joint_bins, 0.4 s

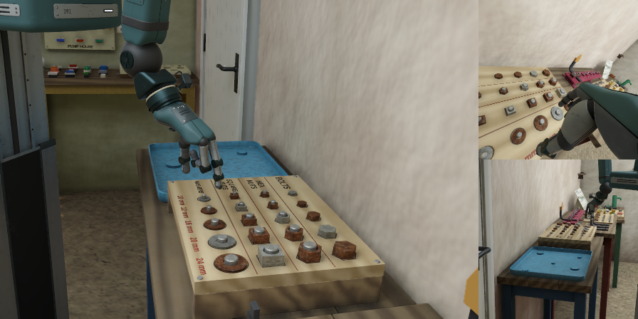R joints 13 60 130 -48 17, 468 -67 172, 8 16 -98, 90 -44 0, 55, tips 15 -1 125, 15 95 126, 6 43 74. Torso joints 906. Base. Camera 817 -826 486, -32 89 -32, 93 36 5

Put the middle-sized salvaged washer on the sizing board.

done
